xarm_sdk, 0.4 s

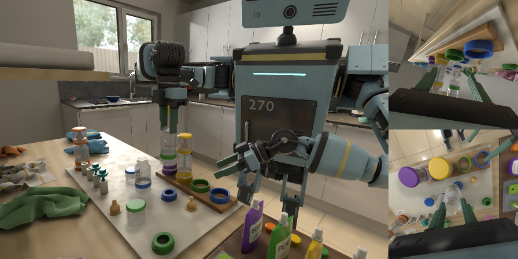R 433 -241 229, 0 -1 -100, 26 97 -1, 35. L 351 -101 101, 29 -81 -51, 94 33 1, 72. Base. Camera 907 128 380, -83 -49 -25, -51 86 3
right.set_servo_cartesian([433.2, -241.5, 229.1, -179.6, 0.2, 165.1])
right.set_gripper_position(271)
left.set_servo_cartesian([351.3, -100.7, 101.1, 178.6, 59.4, 108.0])
left.set_gripper_position(556)
base.move(0.0, 0.0, 0.0)

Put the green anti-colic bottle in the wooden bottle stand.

right.set_servo_cartesian([392.3, -172.2, 186.3, -180.0, 0.3, 165.1])
right.set_gripper_position(228)
left.set_servo_cartesian([351.4, -100.7, 101.2, 178.7, 59.4, 108.0])
base.move(0.1, 0.0, 0.0)
